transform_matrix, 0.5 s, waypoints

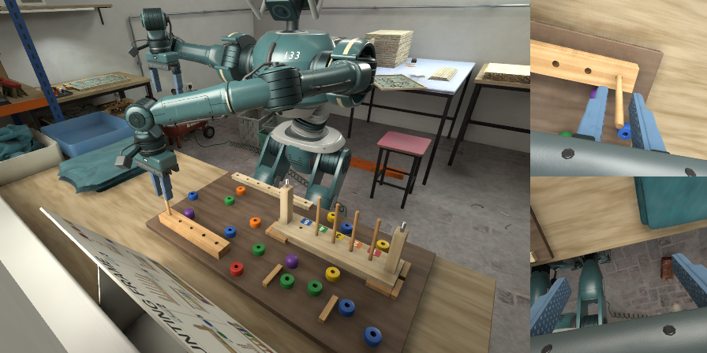R 286 -321 282, 0 0 -100, 0 -100 0, 110. L 537 -50 116, 0 0 -100, 0 -100 0, 25. Base. Camera 848 534 530, -66 -53 -52, -61 79 -3
right matrix: 1.000 0.000 -0.001 0.286 0.000 -1.000 0.000 -0.321 -0.001 0.000 -1.000 0.282; gripper: 0.110
left matrix: 1.000 0.004 -0.001 0.537 0.004 -1.000 0.000 -0.050 -0.001 0.000 -1.000 0.116; gripper: 0.025
base: 0.000 0.000 0.000

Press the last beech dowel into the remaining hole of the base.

left matrix: 1.000 0.001 0.000 0.537 0.001 -1.000 0.000 -0.050 0.000 0.000 -1.000 0.117; gripper: 0.000
